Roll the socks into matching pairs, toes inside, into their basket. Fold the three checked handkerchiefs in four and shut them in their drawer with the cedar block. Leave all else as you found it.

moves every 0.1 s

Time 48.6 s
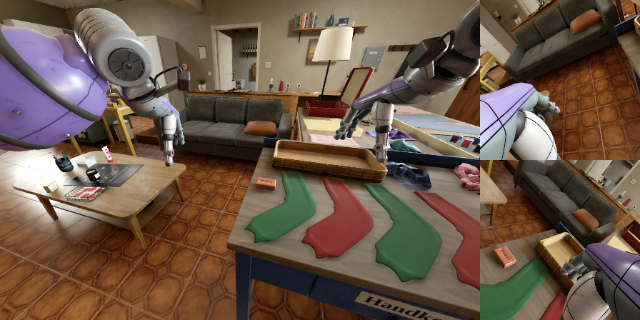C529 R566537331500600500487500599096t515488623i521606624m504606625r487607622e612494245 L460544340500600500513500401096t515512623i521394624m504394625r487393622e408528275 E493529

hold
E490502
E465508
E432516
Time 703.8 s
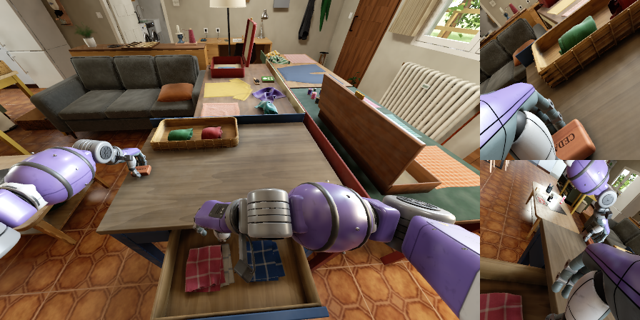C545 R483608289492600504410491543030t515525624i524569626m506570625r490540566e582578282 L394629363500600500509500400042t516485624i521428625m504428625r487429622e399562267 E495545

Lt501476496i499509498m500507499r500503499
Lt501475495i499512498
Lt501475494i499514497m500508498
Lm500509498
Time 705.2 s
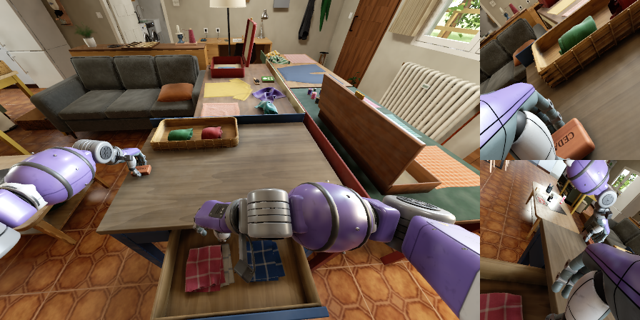C545 R483608289492600504410491543030t515525624i524569626m506570625r490540566e582578282 L394629363500600500509500400039t516482625i521428626m504428625r487429622e399563267 E495545

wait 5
L500498500
L500495500
L500493500
L500493500
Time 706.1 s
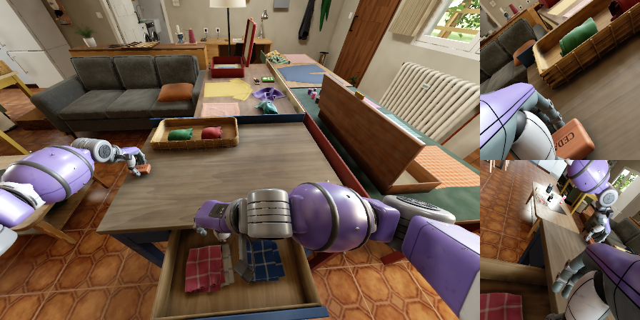C545 R483608289492600504410491543030t515525624i524569626m506570625r490540566e582578282 L395627363500600500509500400039t516483625i521428626m504429625r487429622e398562266 E495545

L500494500
L500494499
L500496499
hold
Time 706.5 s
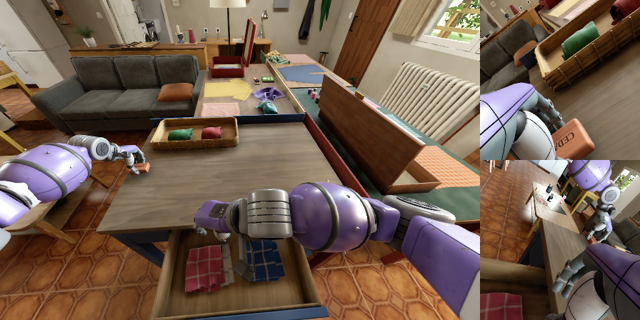C545 R483608289492600504410491543030t515525624i524569626m506570625r490540566e582578282 L395625363500600500509500400039t516483625i521428626m504429625r487429622e397561266 E495545

hold
L504493498500502500500
L508485495500505500500
L509482494500507500500e490490493
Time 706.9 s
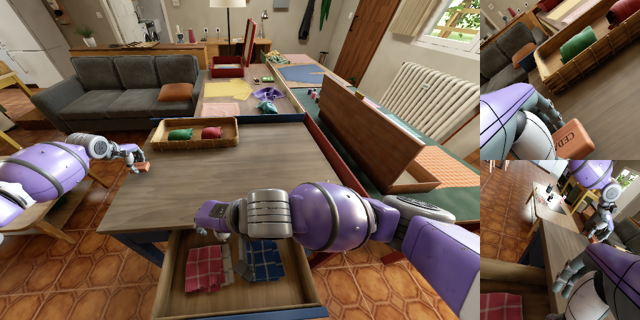C545 R483608289492600504410491543030t515525624i524569626m506570625r490540566e582578282 L396623362500600500507500400039t516483625i521428626m504429625r487429622e395560264 E495545

L509483493500506500500t499475494i500513497m501509497
L510483494500506500500
L511483494499507500500
L515488492499508499500
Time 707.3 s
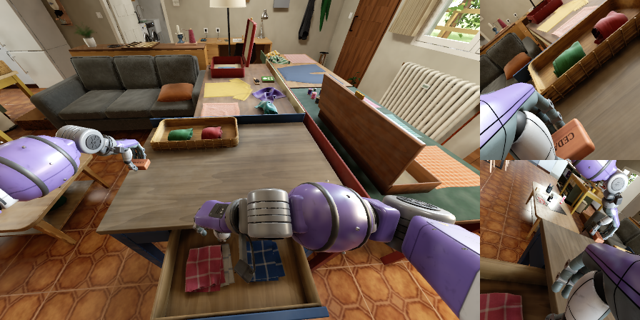C545 R483608289492600504410491543030t515525624i524569626m506570625r490540566e582578282 L400614359499600500495500400039t515483625i521428626m504429625r487429622e392556262 E495545

L520494491500509499500
L522497490500510500500
L522496490500510500500
L523496491500510500500
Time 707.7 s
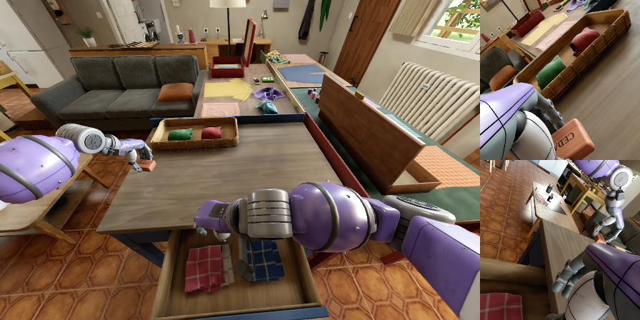C545 R483608289492600504410491543030t515525624i524569626m506570625r490540566e582578282 L410612355500600500481500402039t515483625i521428626m504429625r487429622e390556259 E495545

L523497491500510499500
L522497491499510499500
L522496490499510500500
L523496490500510500500
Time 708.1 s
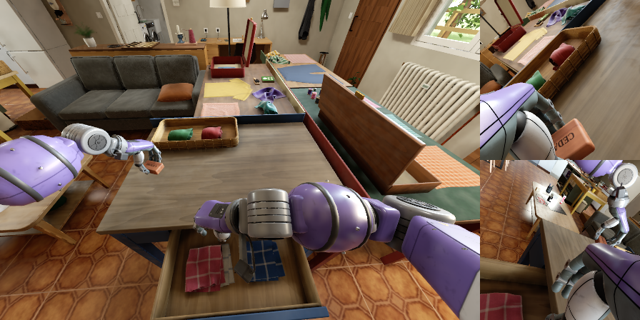C545 R483608289492600504410491543030t515525624i524569626m506570625r490540566e582578282 L418611352500600500468500405039t515483625i521428626m504429625r487429622e389556258 E495545

L521497491500510500500
L513498495
hold
hold
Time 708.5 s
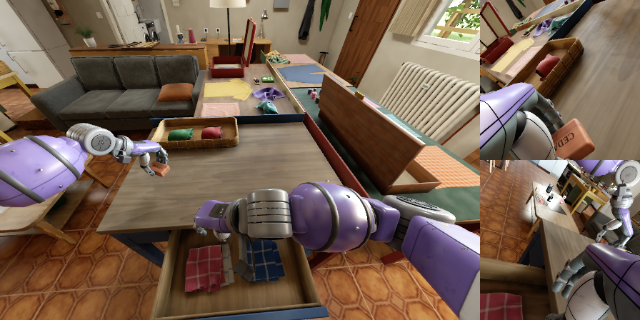C545 R483608289492600504410491543030t515525624i524569626m506570625r490540566e582578282 L425610349500600500458500409039t515483625i521428626m504429625r487429622e389556258 E495545

L499500500500501499500
L500500500
L500501500500500500500
hold
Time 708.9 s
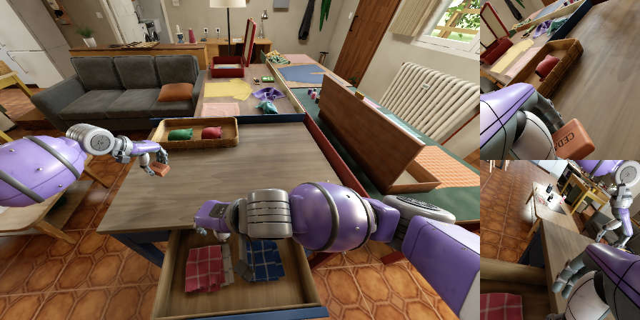C545 R483608289492600504410491543030t515525624i524569626m506570625r490540566e582578282 L425610349500600500458500409039t515483625i521428626m504429625r487429622e389556258 E495545

L500500500
B499500500
B493500500
B480500500
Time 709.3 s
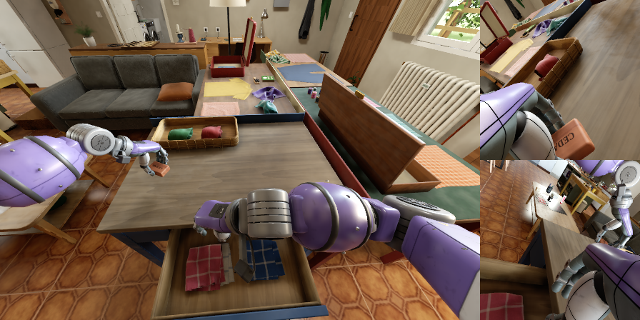C545 R483608289492600503410491543030t515525624i524569626m506570625r490540566e582578282 L425610348500600500458500409039t515483625i521428626m504429625r487429622e389556258 E495545

B466500500
B454500499
B446501499
B441501499
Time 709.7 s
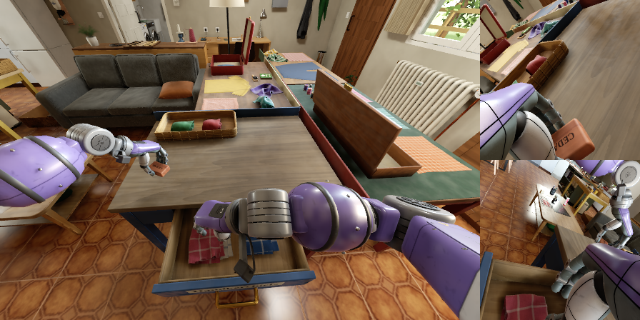C545 R483608289492600504410491543030t515525624i524569626m506570625r490540566e582578285 L425610349500600500458500409039t515483625i521428626m504429625r487429622e389556261 E495545

B440500499
B442500499
B447500500
B456500500
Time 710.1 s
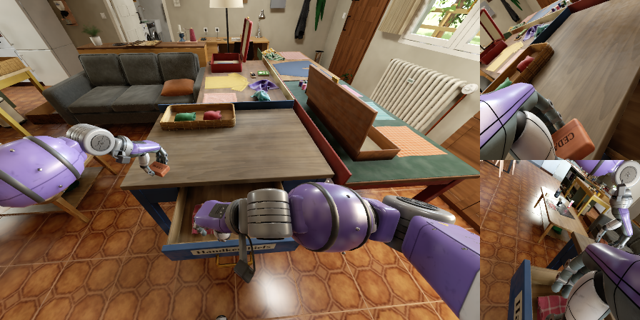C545 R483608289492600504410491543030t515525624i524569626m506570625r490540566e582578285 L425609349500600501458501409039t515483625i521428626m504429625r487429622e389556261 E495545

B467500500
B481500499
hold
Lt501475494
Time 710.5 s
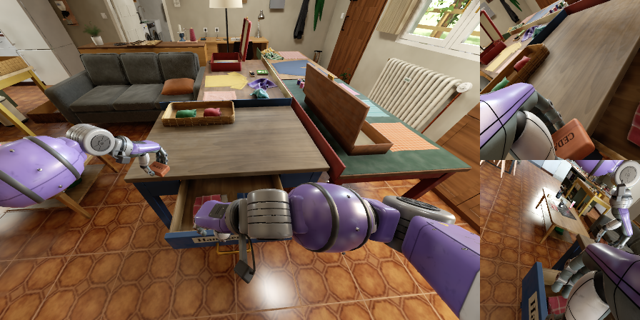C545 R483608289492600504410491543030t515525624i524569626m506570625r490540566e582578282 L425610349500600501458501409039t515483625i521428626m504429625r487429622e389556258 E495545

hold
hold
hold
hold
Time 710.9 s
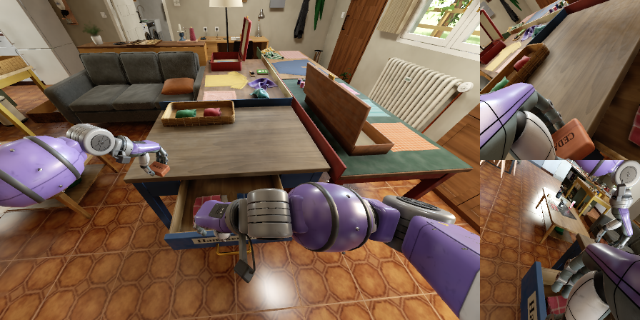C545 R483608289492600504410491543030t515525624i524569626m506570625r490540566e582578282 L425610349500600500458500409039t515483625i521428626m504429625r487429622e389556258 E495545

hold
R511505503502503504500t500502500i500497500m500499500 L509501493500505500500
R522510505505507508500t500505500i500494500m500496500 L518502486500510500500
R528513505506508510500t500505500 L522502483500511500500
